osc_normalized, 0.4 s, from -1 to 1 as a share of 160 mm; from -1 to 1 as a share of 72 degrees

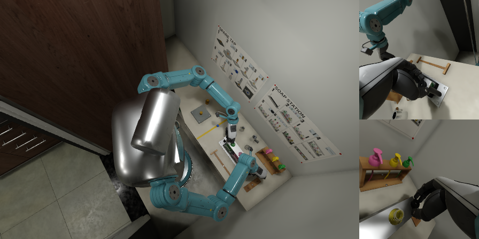R 542 -224 987, 3 -2 -100, 76 -65 4, 26, tips 11 26 123, 24 67 125, 6 67 125. L 441 20 987, 0 -3 -100, 2 100 -3, 25, tips 19 -27 124, 24 -67 125, 5 -68 126. Base. Camera 102 -235 2169, 4 34 -94, 98 -18 -2

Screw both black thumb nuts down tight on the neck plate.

[-0.004, -0.003, 0.001, 0.000, 0.000, 0.000, 0.53, 0.010, 0.014, 0.000, -0.006, -0.020, 0.000, 0.000, -0.015, 0.000, 0.000, 0.000, 0.000, 0.000, 0.000, 0.000, 0.52, -0.009, -0.019, 0.000, 0.005, 0.015, 0.000, 0.001, 0.019, 0.004, 0.000, 0.000, 0.000]
